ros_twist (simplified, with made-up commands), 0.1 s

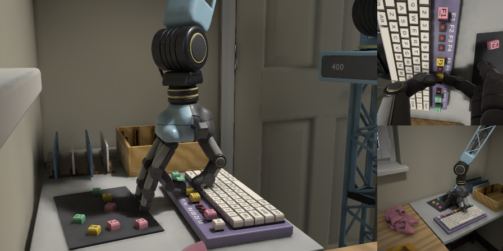R 645 -44 37, -5 2 -100, 96 -27 -6, 10, tips 0 -18 158, 30 95 176, 0 15 160, -30 95 176. Base. Camera 1053 587 306, -53 -82 -18, -84 54 0

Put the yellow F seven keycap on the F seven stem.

twist: {linear: {x: 0.000, y: 0.000, z: 0.000}, angular: {x: 0.00, y: 0.00, z: 0.00}}
gripper: {position: 0.006}
thumb: {thumb_x: 0.000, thumb_y: -0.040, thumb_z: 0.010}
index: {index_x: 0.000, index_y: 0.000, index_z: 0.000}
middle: {middle_x: 0.000, middle_y: 0.040, middle_z: 0.020}
ring: {ring_x: 0.000, ring_y: 0.000, ring_z: 0.000}
cmd_vel: {linear: {x: 0.000, y: 0.000}, angular: {z: 0.00}}
